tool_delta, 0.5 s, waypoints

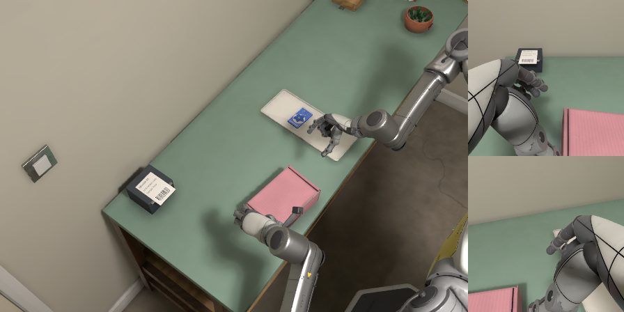R 234 1299 914, -54 82 -19, -34 0 94, 53, tips 11 3 134, 16 99 136, 7 47 80, -11 44 71. L 49 1299 649, 20 83 52, 93 1 -37, 99, tips 9 7 134, 25 -109 135, 7 -109 135, -11 -109 131. Base. Camera 1500, -2 83 55, 100 3 0

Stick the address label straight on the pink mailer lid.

R500501500500500500499t500501500i500499500m500500499r500500500 L498498496500502498499t500500500i500501500m500500500r500501501 B500500500
